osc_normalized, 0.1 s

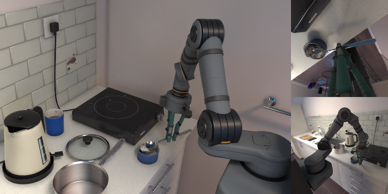R 433 -161 63, 2 11 -99, 5 -99 -11, 18. Base. Camera 61 837 842, 39 -78 -49, -87 -49 8

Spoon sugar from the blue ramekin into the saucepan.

[0.000, -0.005, -0.003, 0.069, -0.032, 0.000, 1.00, 0.000, 0.000, 0.000]
